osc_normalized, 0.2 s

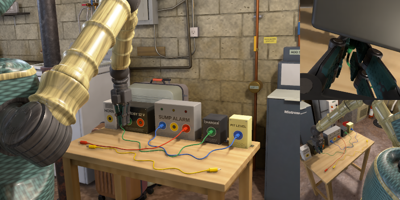R 697 184 64, 2 0 -100, 22 -98 0, 13. Camera -329 -994 507, 70 68 -22, 69 -72 -5

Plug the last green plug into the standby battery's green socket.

[0.026, 0.007, -0.001, 0.000, 0.000, 0.000, 1.00]
